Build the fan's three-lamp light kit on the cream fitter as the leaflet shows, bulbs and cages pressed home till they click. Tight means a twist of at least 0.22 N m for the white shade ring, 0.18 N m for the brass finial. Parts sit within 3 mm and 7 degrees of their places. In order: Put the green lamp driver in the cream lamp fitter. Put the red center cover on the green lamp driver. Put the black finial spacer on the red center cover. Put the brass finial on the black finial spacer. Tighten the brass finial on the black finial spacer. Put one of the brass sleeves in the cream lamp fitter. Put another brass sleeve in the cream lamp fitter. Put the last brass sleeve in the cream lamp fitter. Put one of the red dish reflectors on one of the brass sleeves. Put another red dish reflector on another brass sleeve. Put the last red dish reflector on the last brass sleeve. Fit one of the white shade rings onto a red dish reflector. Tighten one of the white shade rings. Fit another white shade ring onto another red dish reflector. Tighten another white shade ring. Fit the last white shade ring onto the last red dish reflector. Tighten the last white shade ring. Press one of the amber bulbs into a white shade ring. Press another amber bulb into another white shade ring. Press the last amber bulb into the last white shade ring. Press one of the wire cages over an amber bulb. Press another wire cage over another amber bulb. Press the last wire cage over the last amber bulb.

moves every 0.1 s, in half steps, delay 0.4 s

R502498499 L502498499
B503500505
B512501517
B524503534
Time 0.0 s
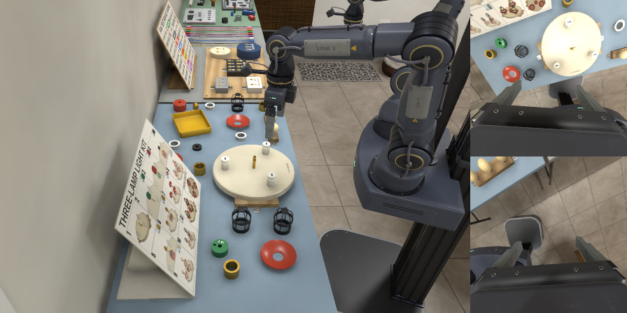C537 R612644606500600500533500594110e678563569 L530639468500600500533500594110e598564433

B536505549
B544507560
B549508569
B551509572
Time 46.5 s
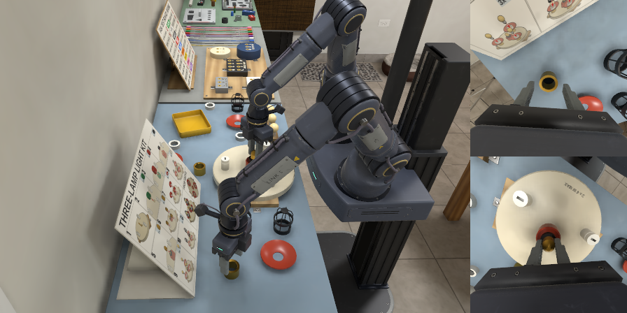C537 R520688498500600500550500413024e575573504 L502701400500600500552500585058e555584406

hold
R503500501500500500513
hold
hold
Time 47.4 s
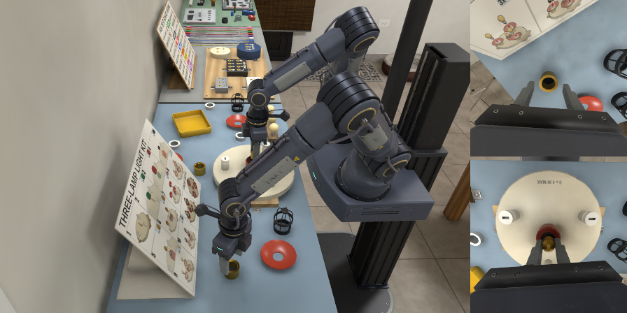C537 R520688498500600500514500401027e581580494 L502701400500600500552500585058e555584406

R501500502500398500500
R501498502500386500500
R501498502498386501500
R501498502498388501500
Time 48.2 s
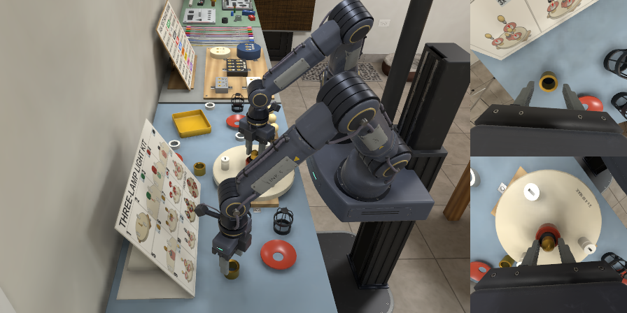C537 R521688498500600500583500444037e577575501 L502701400500600500552500585058e555584406

R503498501500386500500
R503498501500386500500
R501498502500388500500
R502500503500388500500
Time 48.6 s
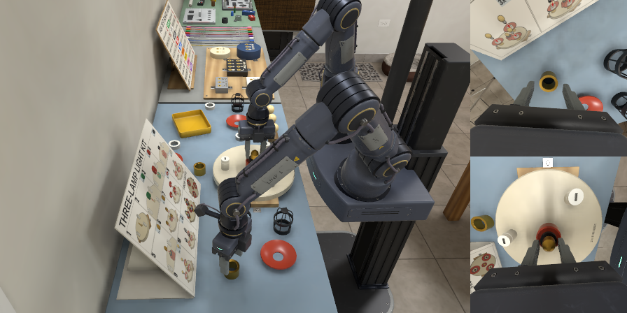C537 R520689498500600500598500521037e571571511 L502701400500600500552500585058e555584406

R501498502500388500500
R501498502500388500500
R501498502500386500500
R501500502500386500500
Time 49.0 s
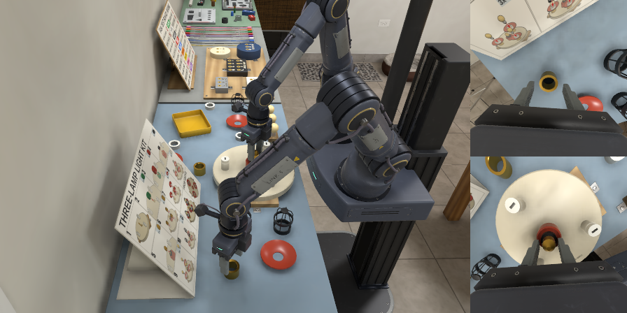C537 R521688498500600500551500586037e565569520 L502701400500600500552500585058e555584406

R501500502500388500500e475506531
R501498502500388500500
R504498502500386500500
R502498503500388500500
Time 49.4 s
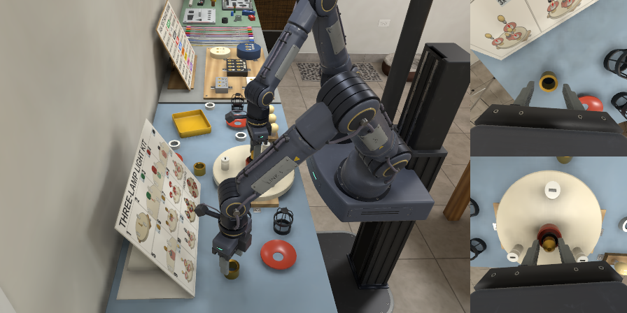C537 R521688498500600500472500596037e559568529 L502701400500600500552500585058e555584406

R502500503500388500500
R501500502500388500500
R501500502500388500500
R501498502500388500500
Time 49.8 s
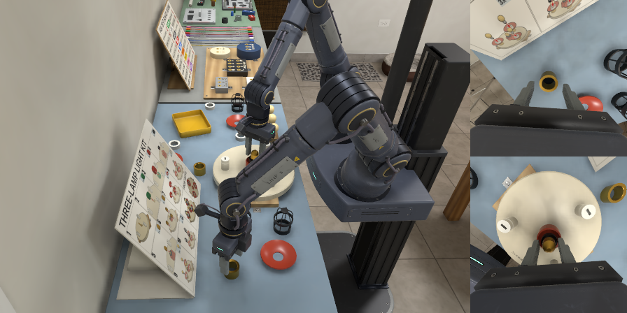C537 R521688498500600500411500545037e554570536 L502701400500600500552500585058e555584406

R501498502500386500500
R503498501500386500500
R503500501500386500500
R502500503500388500500e480514523
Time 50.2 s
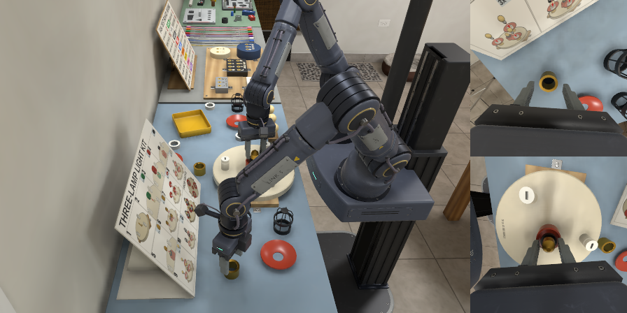C537 R521689498500600500406500466037e549572543 L502701400500600500552500585058e555584406

R502500503500386500500
R501500502500388500500
R501500502500410500500
R501498502500454500500
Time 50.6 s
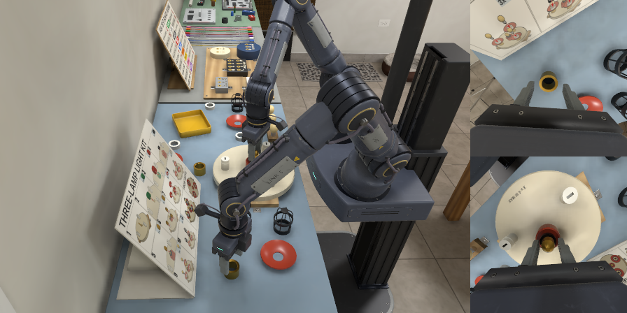C537 R521688497500600500460500408037e544575549 L502701400500600500552500585058e555584406

R503498501
hold
hold
R501500502498500501475
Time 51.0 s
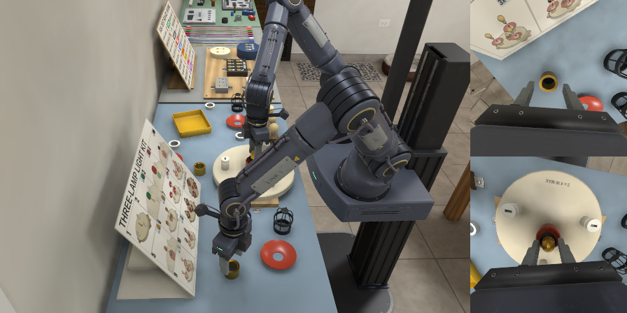C537 R520689498500600501534500406037e540579554 L502701400500600500552500585058e555584406

hold
hold
hold
hold
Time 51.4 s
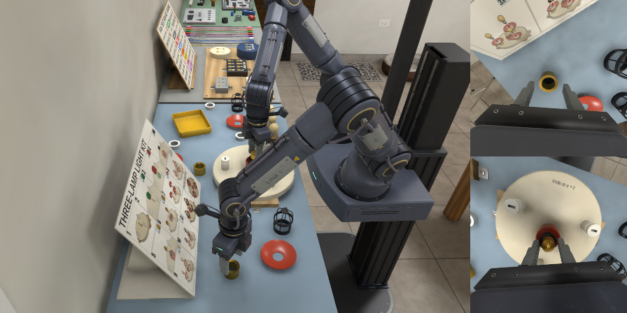C537 R521688498500600500539500408037e539579554 L502701400500600500552500585058e555584406

R503498501
R503498501500524500500
R503498501500566500500
R503498501500596500500
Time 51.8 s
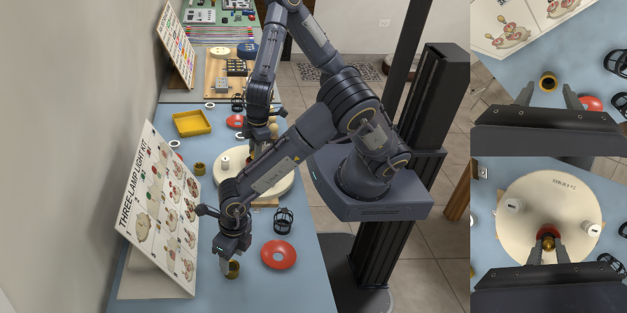C537 R520689498500600500540500408025e539579554 L502701400500600500552500585058e555584406

R503498501500606500500
R503498501500608500500
R503498501500608500500
R502498499500608500500
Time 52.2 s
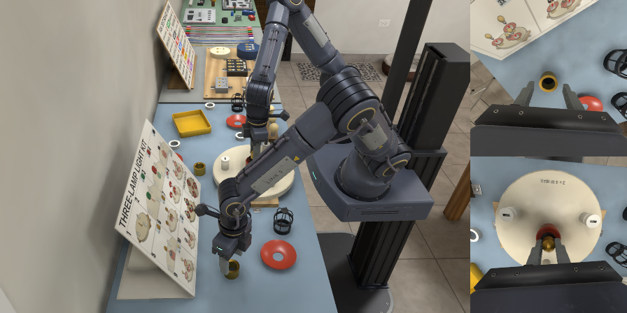C537 R520689498500600500510500401025e541578553 L502701400500600500552500585058e555584406

R502498499500610500500
R502498499498610501500
R502498499498608501500e525486466
R502498499500606500500
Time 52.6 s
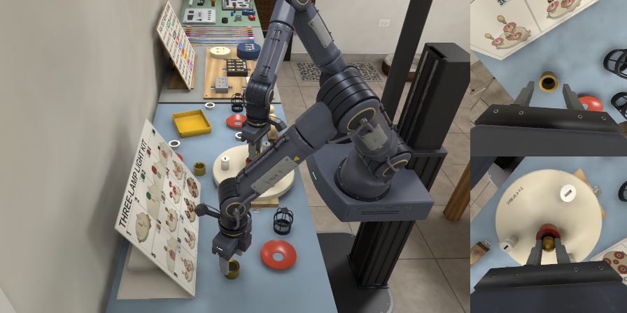C537 R520689498500600501438500422025e545574548 L502701400500600500552500585058e555584406

R502498499500608500500
R502498499498608501500
R502498499500610500500
R502498499500608500500
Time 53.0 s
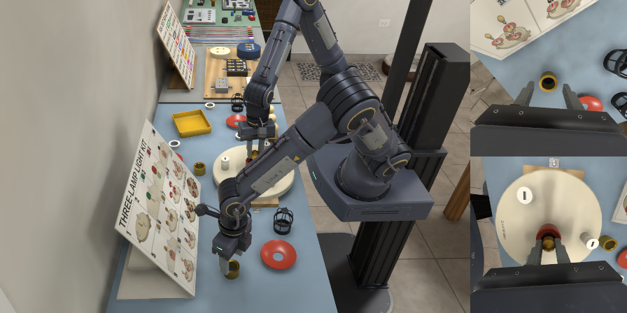C537 R521689498500600501401500489025e549571542 L502700400500600500552500585058e555584406

R502498499500608500500
R502498499501608502500
R502498499501610502500
R502498499500606500500
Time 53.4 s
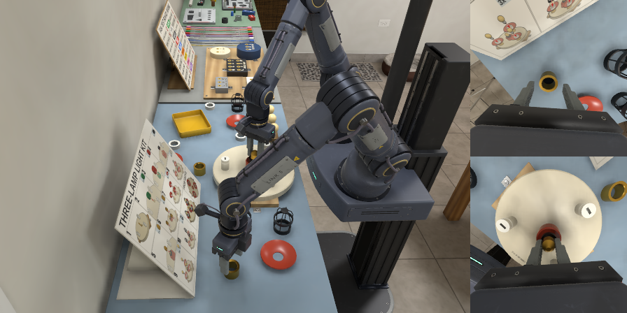C537 R521689498501600500422500563025e554570535 L502701400500600500552500585058e555584406

R502498499500608500500
R502498499501608502500e531504453
R502498499501608502500
R502498499500608500500
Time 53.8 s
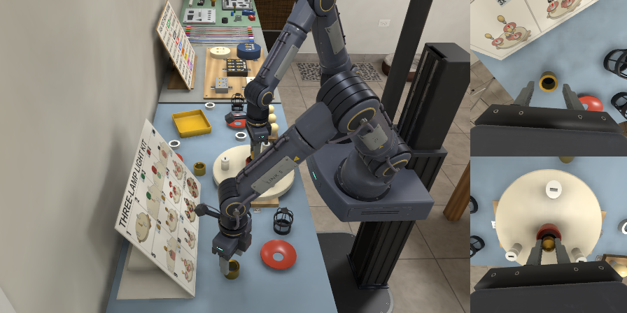C537 R521689498501600500489500599025e559569528 L502701400500600500552500585058e555584406

R502500499500608500500
R503500501500608500500
R503500501500608500500
R503500501500608500500
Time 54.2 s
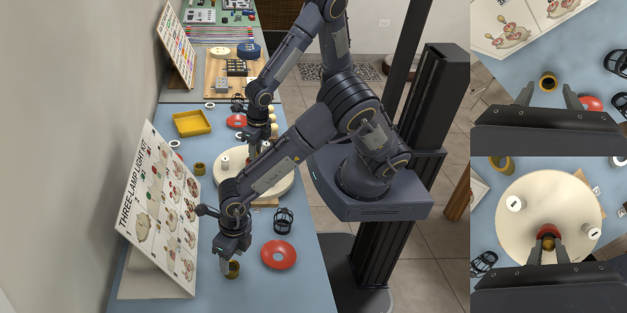C537 R521689498500600500562500578025e565569519 L502701400500600500552500585058e555584406

R503500501500610500500
R503500501500608500500
R503500501500606500500
R503500501500608500500
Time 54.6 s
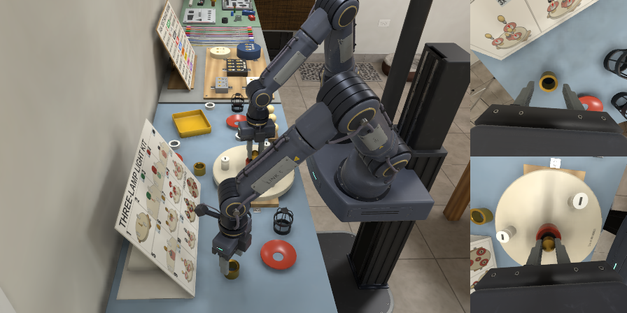C537 R521689498500600500599500512025e570571511 L502701400500600500552500585058e555584406

R503500501500608500500
R503500501500608500500e527536448
R503500501502610499500e532548440
R503500501500584500500e529550444
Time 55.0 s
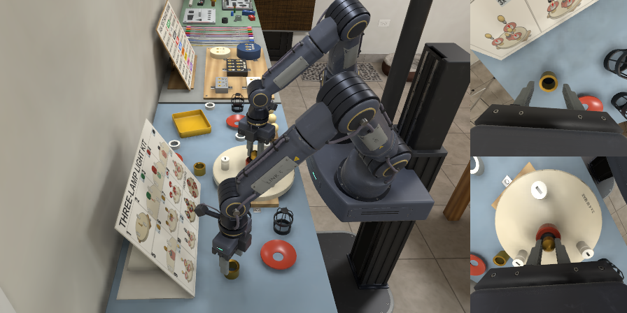C537 R520689498500600500579500438025e576574502 L502701400500600500552500585058e555584406

R503500501500542500500
hold
hold
R503500501500500500500
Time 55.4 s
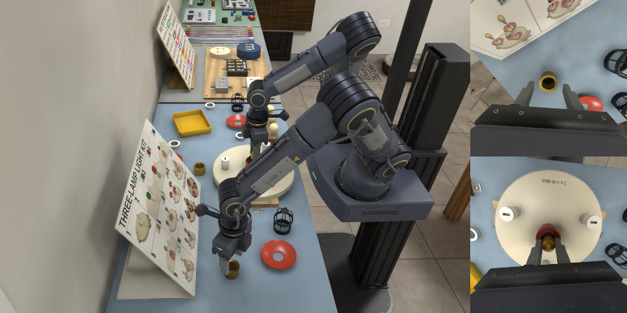C537 R520689498500600500513500401025e582582491 L502701400500600500552500585058e555584406

hold
hold
R503500501500498500512
hold
hold
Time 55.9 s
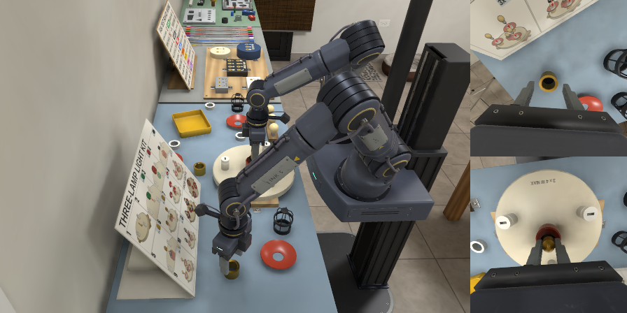C537 R520689498500600500502500400025e584585487 L502701400500600500552500585058e555584406

hold
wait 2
R502498503500474500500
R502498503500432500500
R502498503500400500500
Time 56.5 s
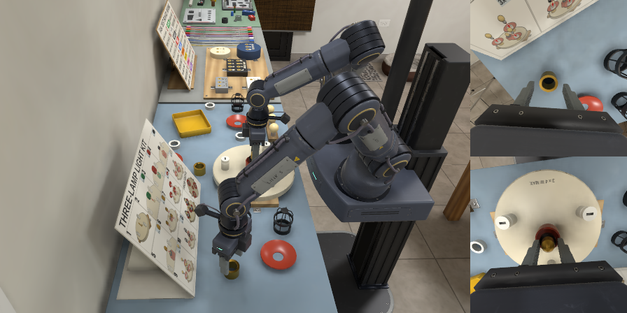C537 R520689497500600500502500400037e584585487 L502701400500600500552500585058e555584406

R503500501500388500500
R501500502500388500500
R501498502500386500500e472472541
R501498502500386500500
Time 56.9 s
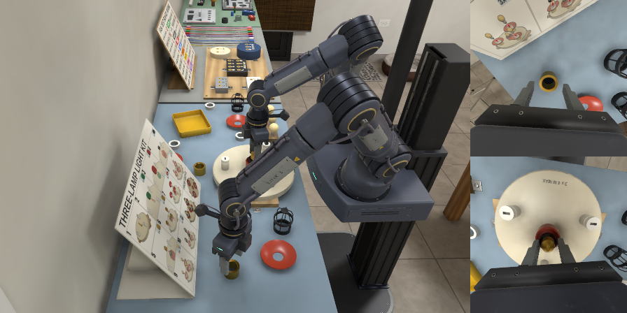C537 R521689498500600500534500406037e583583489 L502701400500600500552500585058e555584406

R503498501500386500500
R502498503500388500500
R502498503499388498500
R501498502499388498500
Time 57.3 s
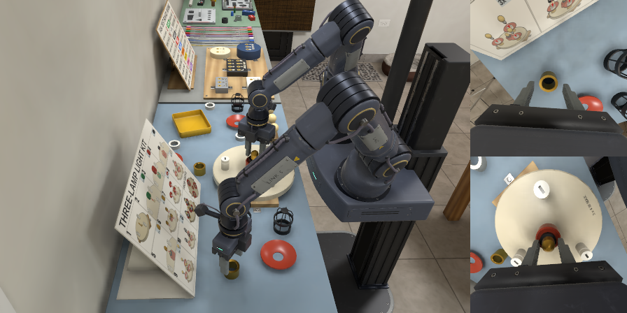C537 R521689498500600500592500461037e578576498 L502700400500600500552500585058e555584406

R501498502500386500500
R501500502500386500500
R501500502500386500500
R501498502500386500500
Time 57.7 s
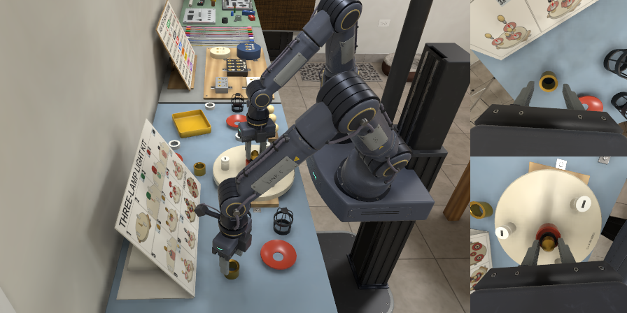C537 R521689498500600500592500540037e572571508 L502701400500600500552500585058e555584406

R504498502500388500500
R504498502500386500500
R501500502500390500500e475502534
R501498502499388498500
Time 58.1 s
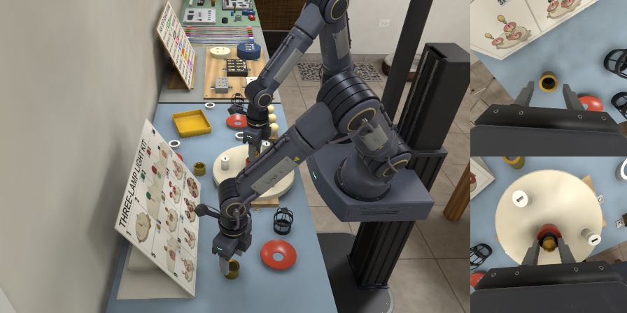C537 R520689498500600501533499595037e565569518 L502701400500600500552500585058e555584406

R501498502500388500500
R501498502500388500500
R502500503500388500500
R502500503500386500500
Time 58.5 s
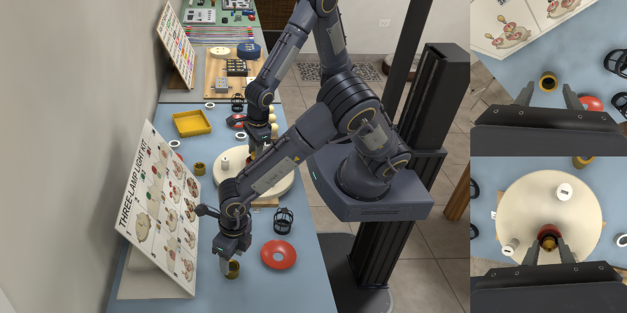C537 R521689498500600501452499588037e560569526 L502701400500600500552500585058e555584406

R502500503500388500500
R501498502500386500500e476510528
R501498502500386500500
R503498501500388500500
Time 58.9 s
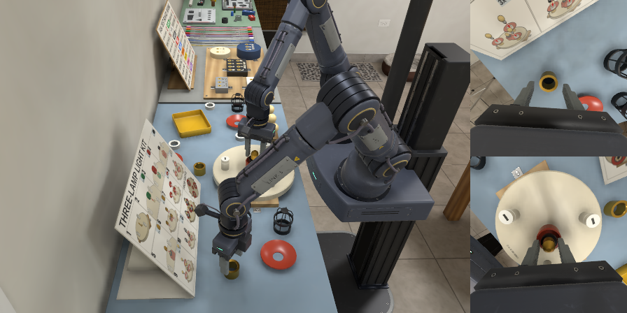C537 R521689498500600500403500526037e554570535 L502701400500600500552500585058e555584406

R501500502500388500500
R501500502500388500500
R501500502500384500500
R503498501500386500500
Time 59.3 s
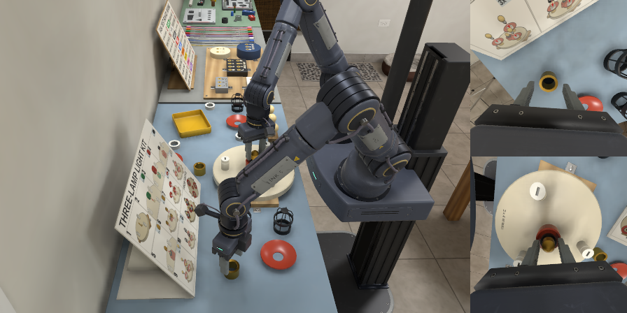C537 R521689498500600501416500446037e549571541 L502701400500600500552500585058e555584406

R503498501500386500500
R501500502500412500500
R502500503500456500500
hold
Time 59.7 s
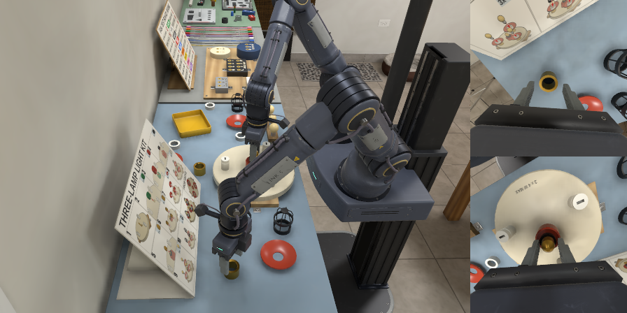C537 R520689498500600500482500402037e544575548 L502701400500600500552500585058e555584406

hold
hold
R501498502499500498476
hold
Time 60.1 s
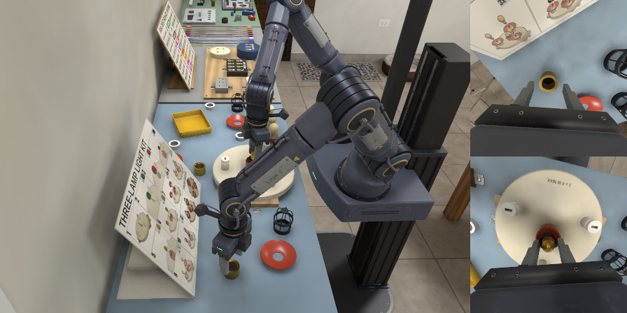C537 R521689498500600500532501405037e541578552 L502701400500600500552500585058e555584406

hold
hold
hold
hold
R502500499500524500500 L503504501
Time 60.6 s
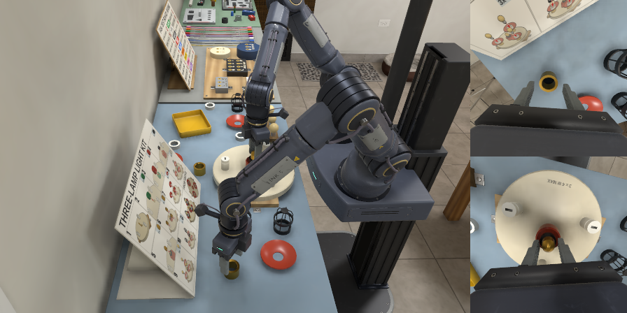C537 R521689498500600500532500405037e541578553 L502701400500600500552500585058e555584406

R502500499500566500500e516486477 L503516501
R502500499499594503500 L503528501
R502500499501606502500 L503538501
R502500499500608500500 L503532501
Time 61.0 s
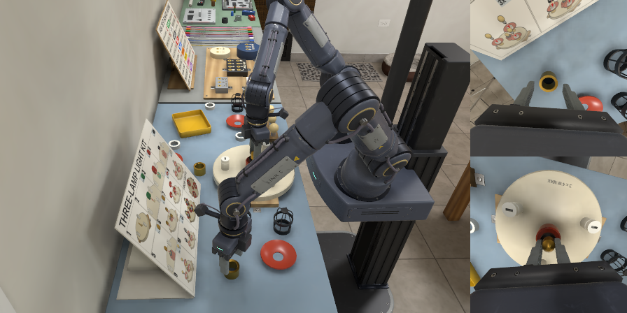C537 R521689498500600500532500405024e541578553 L502701400500600500552500585058e555584406

R502500499500608500500 L503520501
R502500499500610500500 L500508500
R502500499500608500500
R502500499500608500500
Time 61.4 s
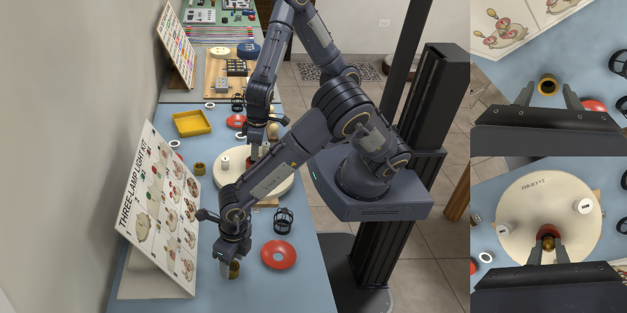C537 R521689498500600500484500401024e545575548 L502705400500600500552500585058e553587405

R502500499500610500500
R502500499500608500500
R502500499500608500500
R502500499501608502500e527492458
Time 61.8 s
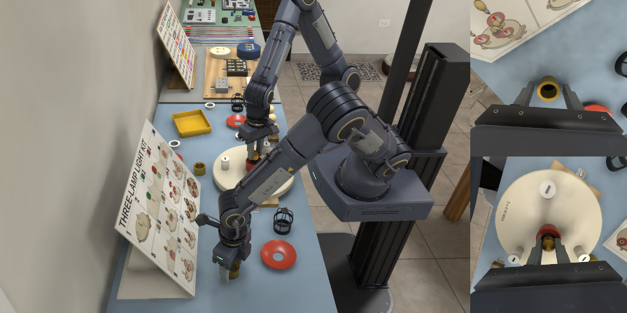C537 R521689498500600500414500449024e549572542 L502709400500600500552500585058e551589405

R502500499501608502500
R502500499500608500500
R502500499498608501500
R502500499499608503500
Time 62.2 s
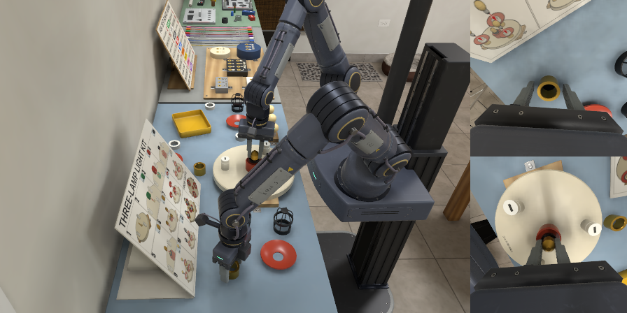C537 R521689498500600500403500524024e553570536 L502709400500600500552500585058e551589405

R502500499501608502500
R502500499501608502500
R502500499500610500500
R502500499500608500500e530508451
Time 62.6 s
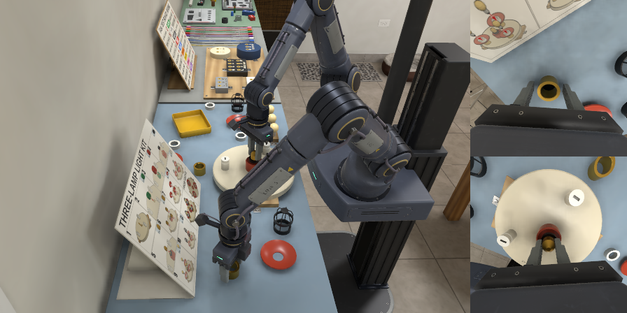C537 R521689498500600501448500585024e558569528 L502709400500600500552500585058e551589405

R502500499501606502500
R502500499501608502500
R502500499500608500500
R502500499500608500500
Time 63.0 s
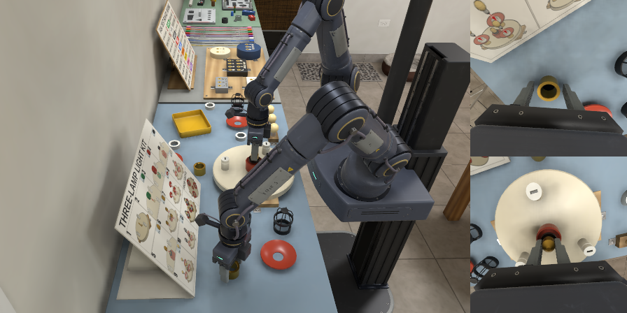C537 R521689498501600500523500597024e564569521 L502709400500600500552500585058e551589405

R502500499500610500500
R503500501500606500500
R503500501500606500500
R503500501500604500500
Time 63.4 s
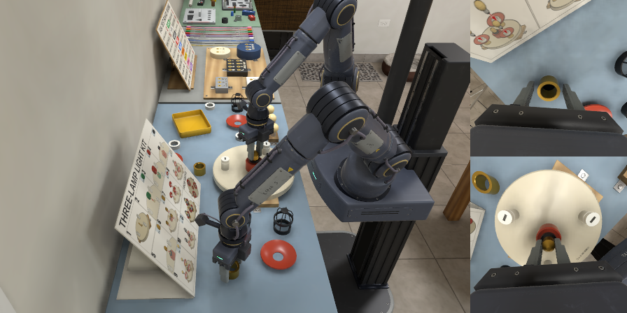C537 R521689498500600500584500554024e570571511 L502709400500600500552500585058e551589405

R503500501500598500500
R503500501500586500500
R503500501500568500500
R503500501500544500500
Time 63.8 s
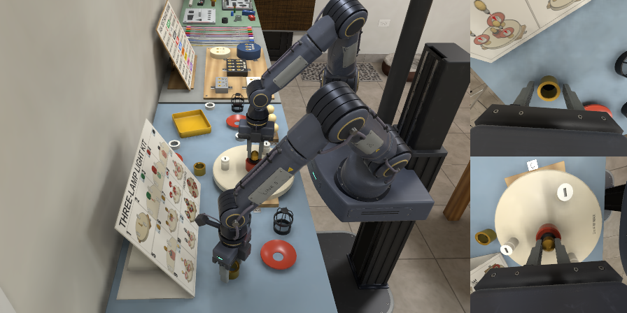C537 R520689498500600500599500489024e575574502 L502709400500600500552500585058e551589405

R503500501500522500500
hold
hold
R503500501500500500533 L501498502500500500471
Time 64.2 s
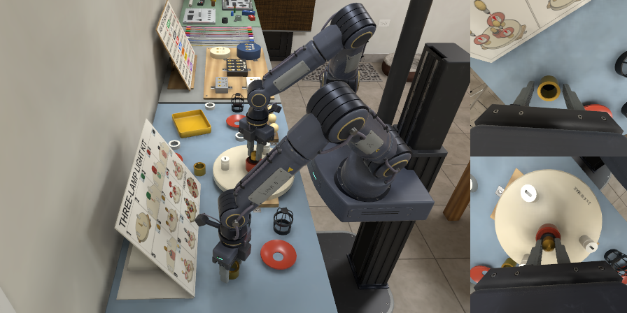C537 R520689498500600500569500428024e579578495 L502709400500600500552500585058e551589405

hold
hold
hold
hold
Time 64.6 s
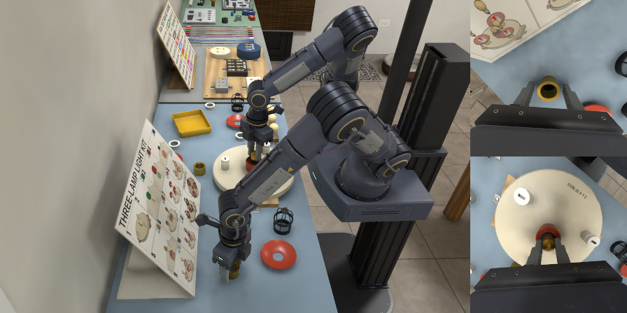C537 R520689498500600500562500422024e580579494 L502709400500600500552500585058e551589405

hold
R502496503 L504494502
R502474503 L504474502
R503452508 L502448503
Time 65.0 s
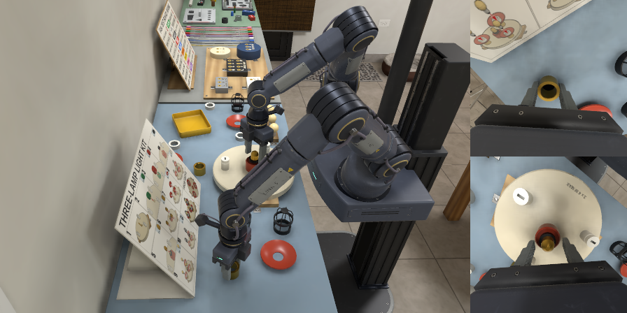C537 R520689497500600500562500422057e580579494 L502709400500600500552500585040e551589405

R506440534500492500500 L506418515
R511442565500482500500 L512406533
R514462595500476500500e503460558 L524414561
R515486608500476500500 L533436584
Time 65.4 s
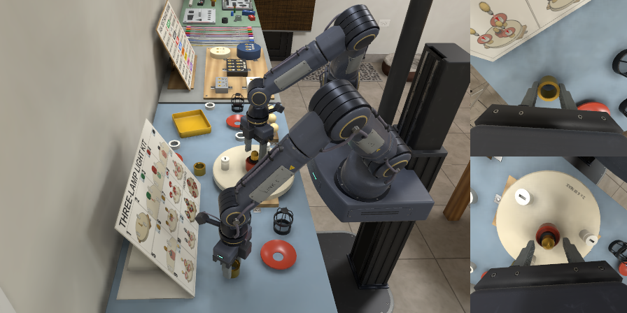C537 R520686498500600500563500422057e581579495 L503706400500600500552500585040e552588405

R514502614500478500500 L537460598
R517508617500476500500 L542478604
R517508614502476499500 L543490606
R518508616502476499500 L545492609
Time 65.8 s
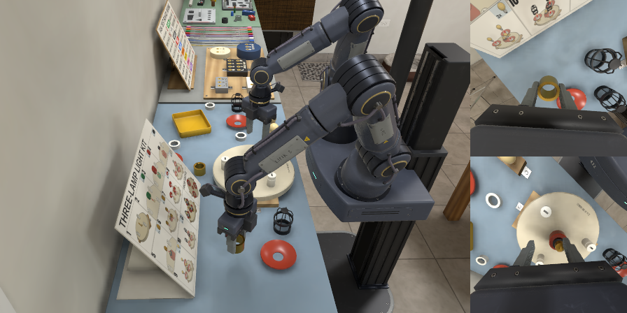C537 R523676512500600500572500431057e585571505 L506689409499600500552500585040e562577410

R517508614500478500500 L544494608
R515510615501478502500 L544496608
R514510614501476502500 L543496606
R517508617503476501500 L545496609
